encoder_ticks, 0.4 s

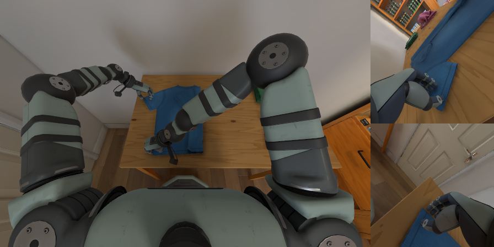R joints 122 -5 54 121 10 10 -58, 286 132 26, 0 0 -100, 3 100 0, 20, tips 12 23 104, 18 56 105, 3 55 105, -11 56 102. L joints 107 26 23 58 -13 -56 -89, 597 222 18, 0 -1 -100, -12 99 -1, 20, tips 13 -23 104, 18 -56 105, 3 -56 105, -10 -56 102. Torso joints 648. Base. Head 0 60. Camera 121 2 563, 50 0 -87, 0 -100 0
3441,1986,2660,3424,2162,2159,1387,20,12,23,104,18,56,105,3,55,105,-11,56,102,3270,2348,2306,2712,1900,1416,1032,20,13,-23,104,18,-56,105,3,-56,105,-10,-56,102,648,0,0,2048,2048,2732

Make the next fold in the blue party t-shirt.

3422,1981,2644,3411,2153,2165,1370,20,12,23,104,18,56,105,3,56,105,-11,55,102,3261,2348,2306,2709,1897,1419,1029,20,12,-23,105,18,-55,105,3,-56,105,-10,-56,102,647,0,0,2048,2049,2732
